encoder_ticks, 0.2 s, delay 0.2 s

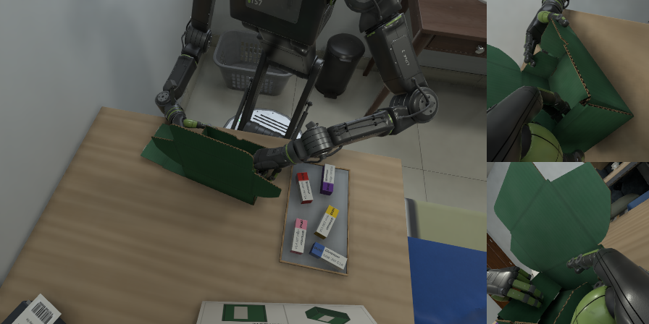R joints 3 14 -12 84 112 -52 -24, 431 -32 73, -13 98 -12, 96 16 23, 96, tips 15 -9 123, 24 106 124, 6 106 125, -10 40 66, -21 39 60. L joints 30 51 -46 108 71 -51 -51, 446 171 49, 33 2 -94, -14 99 -3, 41, tips 15 -23 125, 24 -81 126, 6 -77 125, -10 -40 58, -22 -39 59. Torso joints 433. Base. Camera 778 271 798, -41 -20 -89, -48 88 2
2086,2202,1909,3003,3317,1457,1779,96,15,-9,123,24,106,124,6,106,125,-10,40,66,-21,39,60,2389,2631,1521,3276,2851,1464,1465,41,15,-23,125,24,-81,126,6,-77,125,-10,-40,58,-22,-39,59,433,0,0,2048

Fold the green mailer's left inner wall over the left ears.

2085,2204,1902,2989,3313,1462,1806,86,14,-8,123,23,105,125,-4,101,126,-10,41,66,-22,39,60,2386,2623,1512,3255,2857,1462,1454,35,15,-30,125,24,-81,125,6,-77,125,-10,-41,67,-21,-39,59,432,0,0,2048
